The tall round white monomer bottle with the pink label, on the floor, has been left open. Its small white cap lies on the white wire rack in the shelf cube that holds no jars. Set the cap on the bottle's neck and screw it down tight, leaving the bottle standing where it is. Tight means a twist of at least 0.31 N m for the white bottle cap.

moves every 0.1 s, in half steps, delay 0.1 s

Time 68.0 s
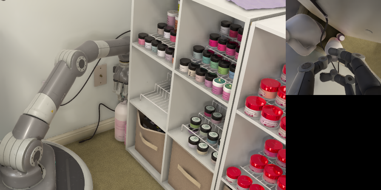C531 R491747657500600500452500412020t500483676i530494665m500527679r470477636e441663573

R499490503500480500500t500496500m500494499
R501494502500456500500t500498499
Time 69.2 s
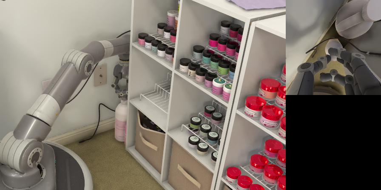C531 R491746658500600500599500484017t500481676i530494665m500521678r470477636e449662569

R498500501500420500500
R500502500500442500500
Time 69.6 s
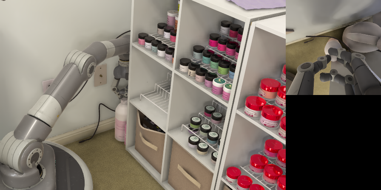C531 R491746658500600500596499528017t500481676i530494665m500521678r470477636e450662568

R498518497498518501500
R498514497498544501500
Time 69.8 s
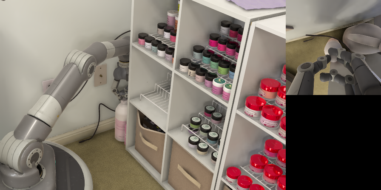C531 R491748657501600501597499525017t500481676i530494665m500521677r470477636e450662568

R498514497499570503500t500501499m500499502
R498514497499592503500t500502499m500498502
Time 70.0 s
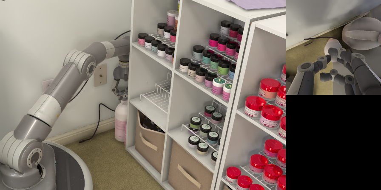C531 R491748657500600501600500500017t500481676i530494665m500521677r470477636e449662569

R498514497498602501500m500496502
R496516498498604501500
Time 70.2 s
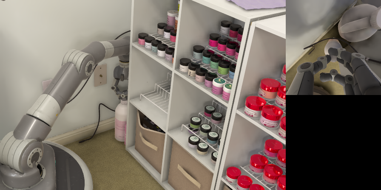C531 R491747657501600501593499463016t500481676i530494665m500520678r470477636e447662570

R495516499499604503500t500503499m500497502
R495516499499600503500
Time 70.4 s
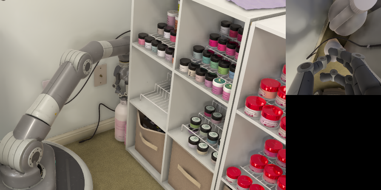C531 R491747657501600500572499431015t500481676i530494665m500519678r470477636e446662571

R496516500499584503500e496506505
R496518500499562503500
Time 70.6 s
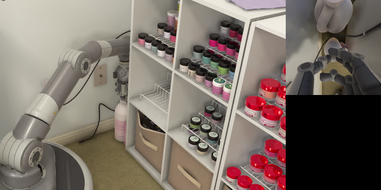C531 R491747657501600500552499414013t500482675i530494665m500518679r470477636e445662571

R495526499501536502500
R492534498
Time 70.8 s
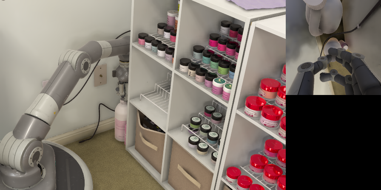C531 R492747657501600500533500406011t500483675i530494665m500517678r470477636e444662571

R491542496t500498501m500506499
R491548496t500497502m500508499
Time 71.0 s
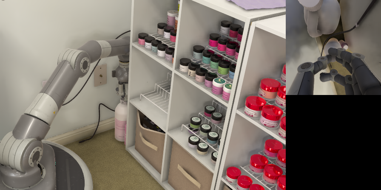C531 R492748657502600501532500405012t500483675i530494665m500518677r470477636e444661571

R491548496t500495503m500509500
Rt500491505m500509502
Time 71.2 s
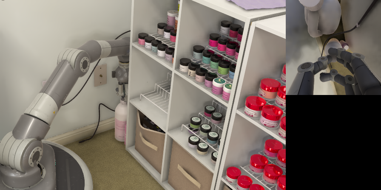C531 R492748657502600502532501405013t500485674i530494665m500521676r470477636e444661571

Rt500487506m500505503
Rt500484507m500499502
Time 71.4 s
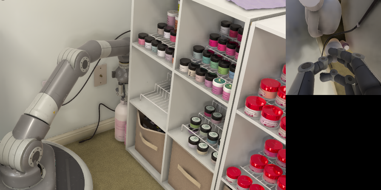C531 R492748657502600503532502405014t500486673i530494665m500523676r470477636e444660570

hold
R490546492493510504500t500493503m500496502
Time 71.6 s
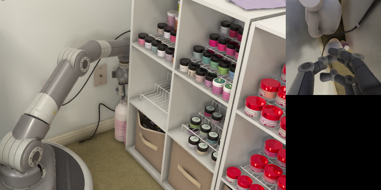C531 R492748657502600503532502405014t500485674i530494665m500522677r470477636e444660570

R490546494493524504500t500491504m500494502
R490546494493534504500t500490504m500492501
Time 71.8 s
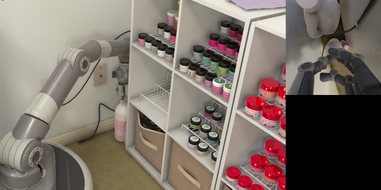C531 R492748657501600503524502403013t500484674i530494665m500520678r470477636e444660570

R489546497493536504500t500489505m500493501
R489546497495538503500t500488505m500495501
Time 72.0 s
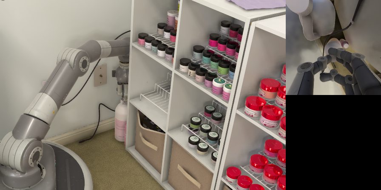C531 R492748657501600502511502401013t500482675i530494665m500518678r470477636e444661571

R491548496495538503500t500489506m500498501
R491548496495538503500
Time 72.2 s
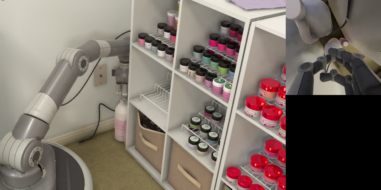C531 R492748657501600503497503400013t500481675i530494665m500517678r470477636e443661571

R492548498495538503500
R494548497495538503500
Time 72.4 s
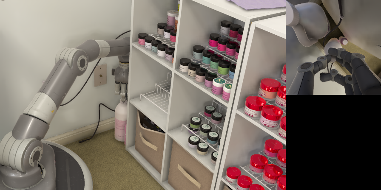C531 R491748657501600503483503401013t500482676i530494665m500518679r470477636e442660571

R495548496495538503500
R497548495493540504500
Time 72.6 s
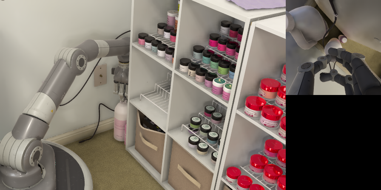C531 R491748657501600503470503405013t500482676i530494665m500518679r470477636e441660572

R498548497493540504500
R500548496495530503500
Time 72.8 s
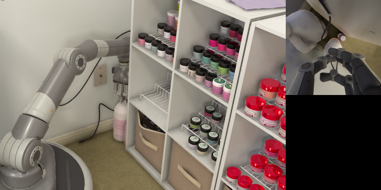C531 R490748657501600503457503410013t500482676i530494665m500518679r470477636e440661572

R500548493494516501500t500499500m500503499
Rt500500499m500506499
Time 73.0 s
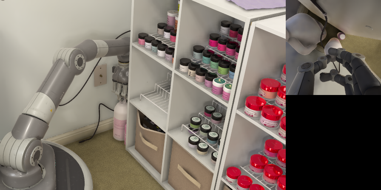C531 R490748658501600503452503412013t500482676i530494665m500518678r470477636e440661572

Rt500500498m500507498
R506546490t500497500m500506499
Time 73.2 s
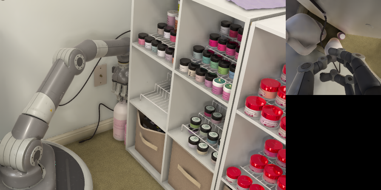C531 R490748658501600503452503412014t500484673i530494665m500522676r470477636e440661573

R500536493t500495503m500505501
R492524502t500492506m500500503
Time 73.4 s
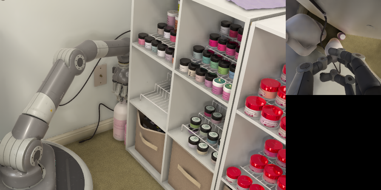C531 R490749658501600503452503412015t500485672i530494665m500523675r470477636e440662573

R491514505
R495506503t500495505m500493501
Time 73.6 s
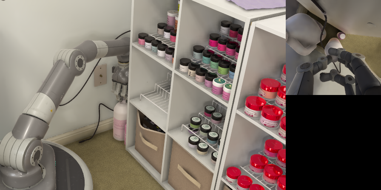C531 R490748658501600501451502413016t500485673i530494665m500524678r470477636e440663574

R497498502t500492506m500493501
R499492503t500491506
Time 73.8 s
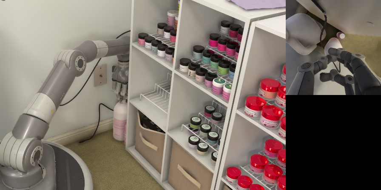C531 R490747659501600501451501413014t500483676i530494665m500520678r470477636e440664574

R499492503498490501500t500491505m500499500
R501496502498470501500t500496501m500501499
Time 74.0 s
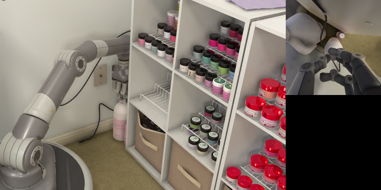C531 R489747659500600500454500411019t500476680i530494665m500519679r470477636e440664574

R500498500500456500500t500503497m500503498
R502500499500450500500t500505496m500502499
